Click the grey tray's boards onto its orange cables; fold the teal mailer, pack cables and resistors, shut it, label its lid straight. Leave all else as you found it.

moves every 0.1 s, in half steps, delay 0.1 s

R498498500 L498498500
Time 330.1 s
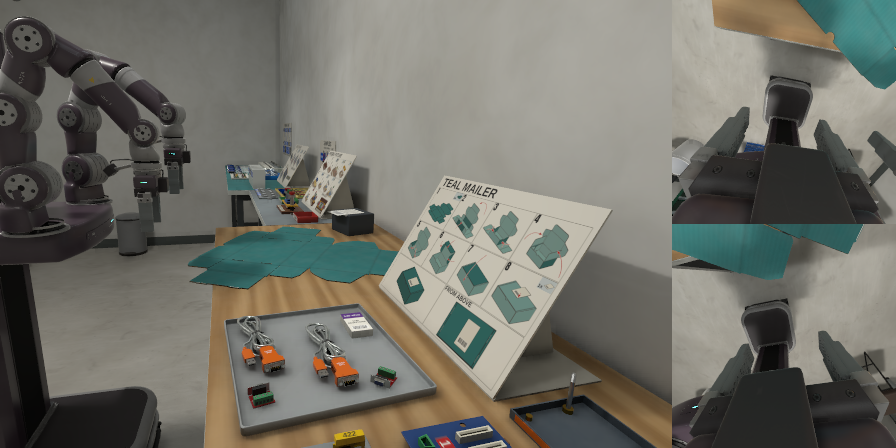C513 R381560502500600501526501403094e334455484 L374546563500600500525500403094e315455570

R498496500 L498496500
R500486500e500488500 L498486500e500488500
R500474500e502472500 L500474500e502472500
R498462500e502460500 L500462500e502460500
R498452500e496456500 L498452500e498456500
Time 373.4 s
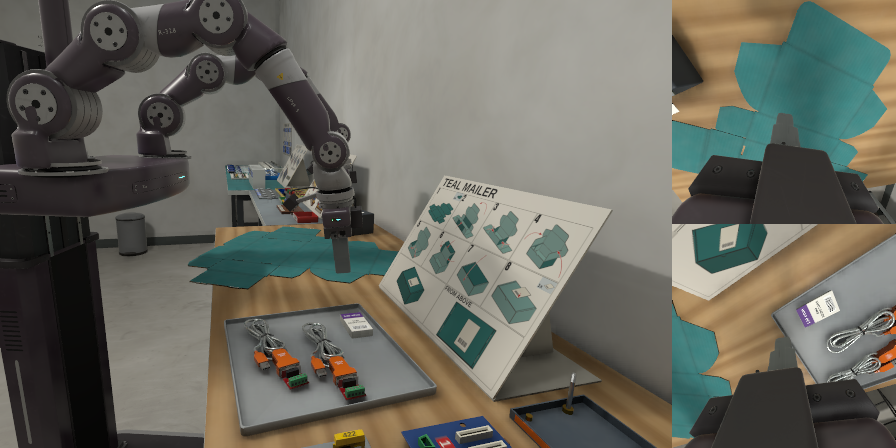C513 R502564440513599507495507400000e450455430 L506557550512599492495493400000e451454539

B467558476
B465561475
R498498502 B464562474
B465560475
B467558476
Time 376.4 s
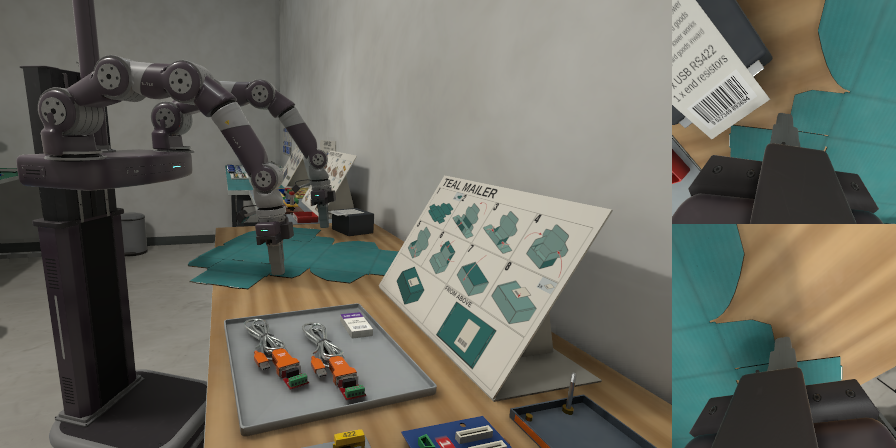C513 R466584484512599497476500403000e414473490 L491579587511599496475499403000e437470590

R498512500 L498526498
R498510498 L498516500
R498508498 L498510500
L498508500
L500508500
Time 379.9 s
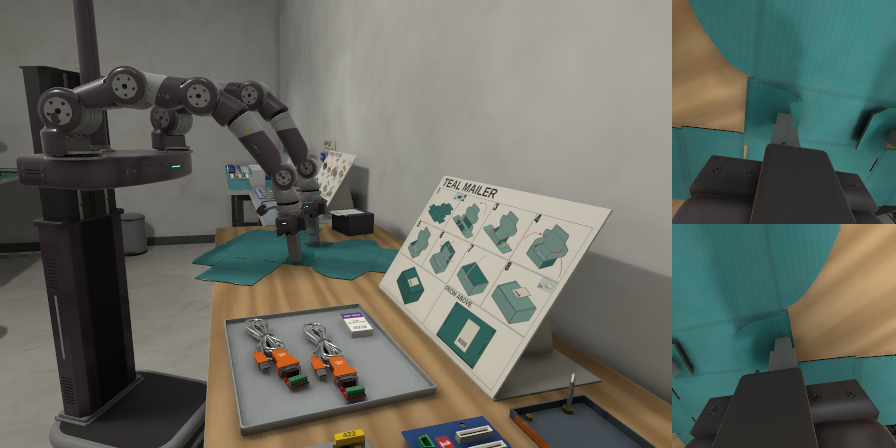C513 R473585515513599504476507403000e416479506 L484583557511599490475493403000e435473573

R500480498 L496490500
R500448498 L496460500
R500416498 L500424500
R488406497 L492406505
R458428499496500506500 L463426517506500502500
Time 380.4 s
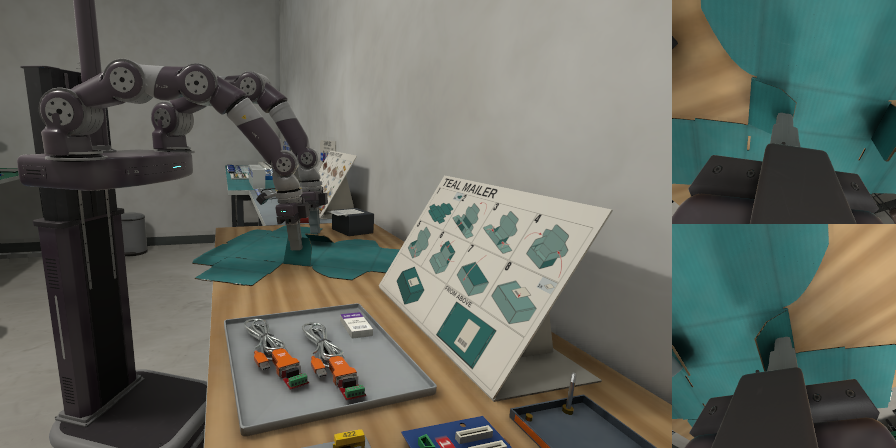C513 R473574514514599504476507403000e414472506 L484573557510599490475493403000e433466574

R428456501493500512500 L434456531511500509500
R402480493493500516500 L416484548513500511500
R387494482495500516500 L409496568511500513500
R380512467499498516500 L408512584507500515500
R381524457503500514500 L413524592505500514500
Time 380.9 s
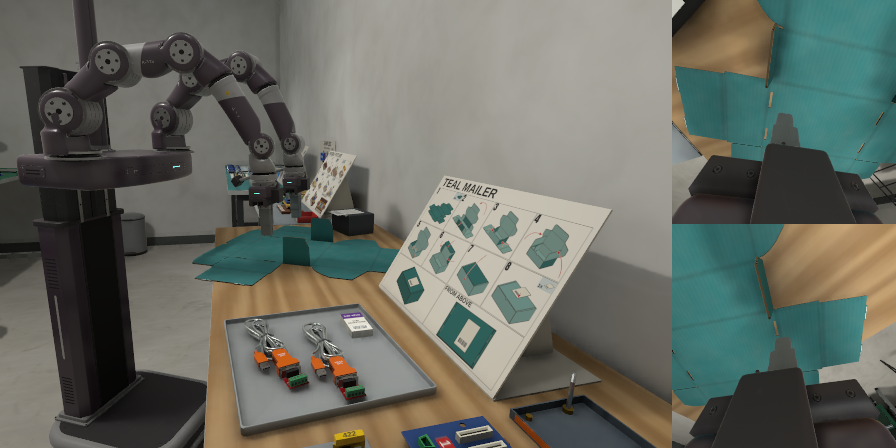C513 R451567512504600500476500403000e407455507 L466565570503600499475499403000e426451577

R381530453503500514500 L415532594505500514500
R383532451503500514500 L417532594505500512500
R383532451503500514500 L417530594505500512500
R389530456503500512500 L421530589505500512500
R414536466501500510500 L439536568503500510500
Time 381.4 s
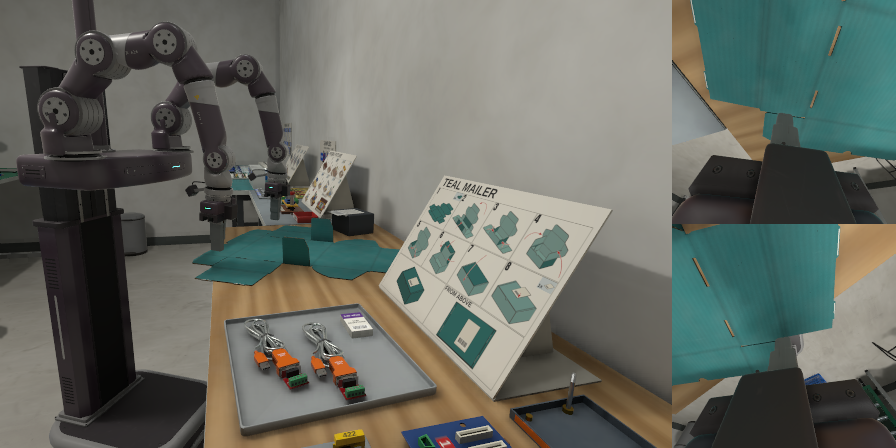C513 R421575499492600503476501403000e402452499 L445574595492600502475500403000e426451592

R445540478 L459542543
R475538490500500504500 L482538521
R492532497 L492532505502500502500
R498522498 L498522500
R496514500 L498512500
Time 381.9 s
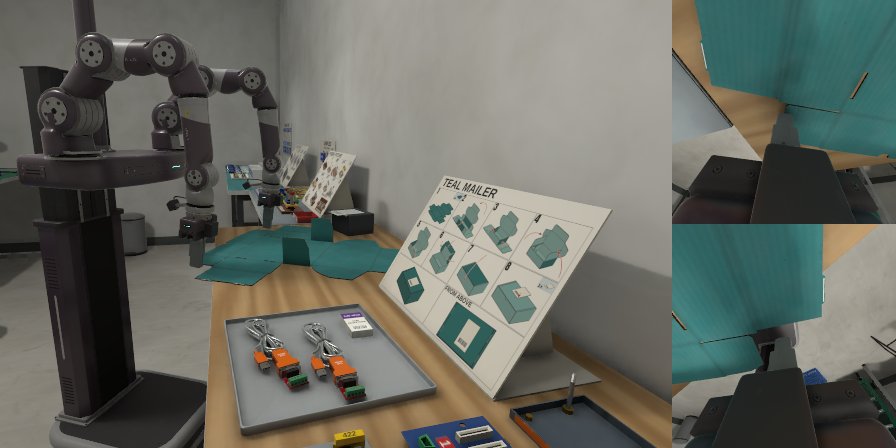C513 R411585496488599503476500403000e404459494 L438584603488599503476500403000e428459600

R496510500 L496508500
R498508500 L496508500
hold
hold
hold
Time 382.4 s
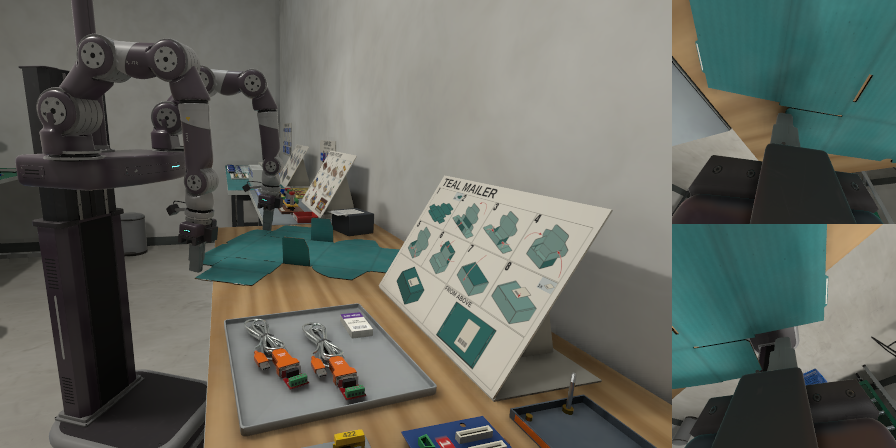C513 R411587495488599503476500403000e405462494 L438585603489599503476500403000e429461600

R501496508 L498496498
R505492516 L500488500
R506492525 L503488514500502500500
R506494529 L504494524
R504498526 L503504518
